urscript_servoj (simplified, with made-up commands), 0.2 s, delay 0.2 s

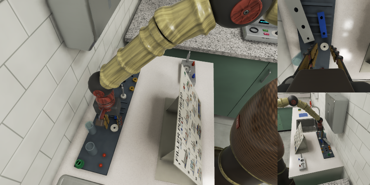R joints -15 49 25 64 0 42 94, 716 179 57, 0 0 -100, -98 -18 0, 47. Torso joints 431. Base. Camera 480 479 779, 21 -56 -81, -94 -33 -1
servoj([-0.2540, 0.8568, 0.4394, 1.1144, 0.0010, 0.7289, 1.6429])
rq_move(164)
set_torso([0.431])
set_base([0.000, 0.000, 0.0000])

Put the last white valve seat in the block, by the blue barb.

servoj([-0.2558, 0.8670, 0.4451, 1.1125, 0.0007, 0.7150, 1.6447])
